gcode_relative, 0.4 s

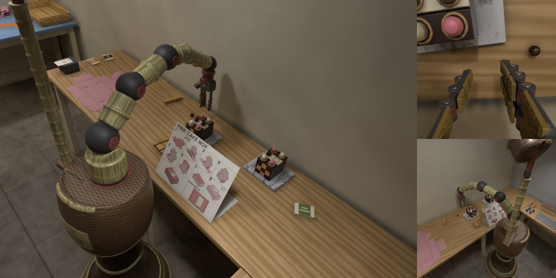R 811 14 145, 0 0 -100, 24 97 -1, 42. Base. Camera -530 -789 1222, 66 38 -65, 54 -84 7

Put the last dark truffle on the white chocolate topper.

G91 G1 X-5.7 Y81.9 Z-29.8 A0.0 B0.0 C0.0 S42.5
